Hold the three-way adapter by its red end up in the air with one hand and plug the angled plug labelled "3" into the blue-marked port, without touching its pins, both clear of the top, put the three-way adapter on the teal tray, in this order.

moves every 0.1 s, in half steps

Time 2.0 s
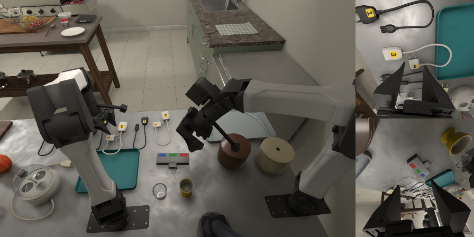C547 R506634334445583513468493406075 L423648362501600498478498403045

R415598486522460526500 L465530507506434507500
R439590505518472520500 L468536509504446506500
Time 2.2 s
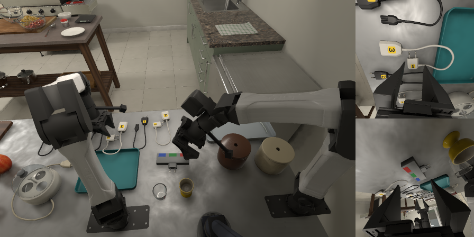C547 R501642332441580511477496403075 L421651361501600498492498400045

R461568516 L475542509502458505500
R471544518 L479538509501470503500
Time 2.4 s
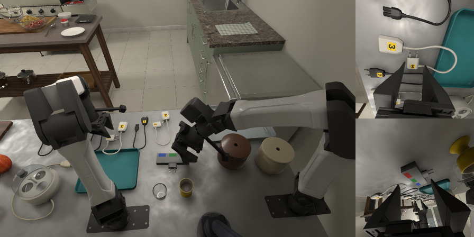C547 R500648333439579511480498402075 L420653362500600498501498400045

R477524514 L484532507501478503500
R483516510 L488526504
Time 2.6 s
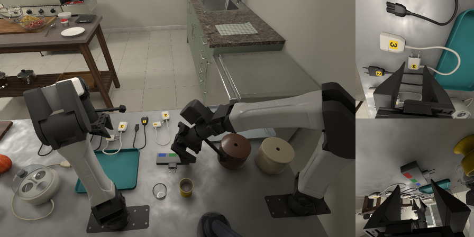C547 R498648334437577512481499402075 L419654363500600499505499400045

hold
hold
